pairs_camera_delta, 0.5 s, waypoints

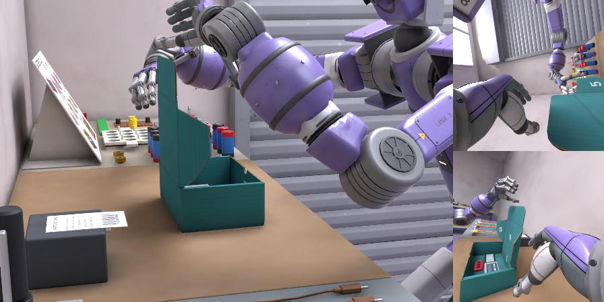R -137 -91 1416, 24 89 -38, -42 -26 -87, 90, tips 15 -6 125, 21 100 125, 4 99 125, -13 99 122. L -100 -206 1163, -82 11 55, -39 61 -70, 49, tips 15 -15 125, 21 -79 126, 4 -79 126, -12 -80 122. Base. Camera 1197, -1 -98 -21

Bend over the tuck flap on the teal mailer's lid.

R: position x=+0 y=+0 z=+0 rotation rx=+0.2 ry=-0.1 rz=+0.2 grip=-1 thumb thumb_x=+0 thumb_y=+0 thumb_z=+0 ring ring_x=+0 ring_y=+0 ring_z=+0 | L: position x=-13 y=+14 z=+6 rotation rx=+0.0 ry=-0.1 rz=+0.0 grip=-1 thumb thumb_x=+0 thumb_y=+0 thumb_z=+0 index index_x=+0 index_y=+0 index_z=+0 middle middle_x=+0 middle_y=+0 middle_z=+0 | base forward=+0 left=+0 turn_left=+0.0
